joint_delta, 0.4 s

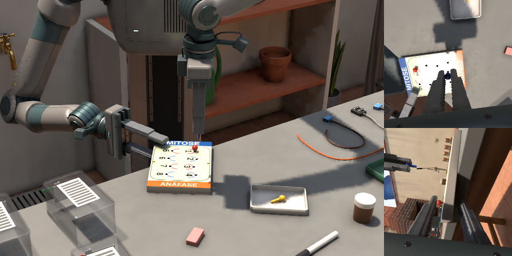R joints 0 28 -37 130 -140 21 -105, 468 26 809, 57 82 0, 0 0 -100, 44. L joints 120 25 -119 101 -65 72 -26, 593 115 946, 0 0 -100, 100 0 0, 12. Torso joints 596. Camera 1797 124 1607, -87 -2 -49, -3 100 1

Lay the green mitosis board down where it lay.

R574628487543602537537500 L493528492492489505469488
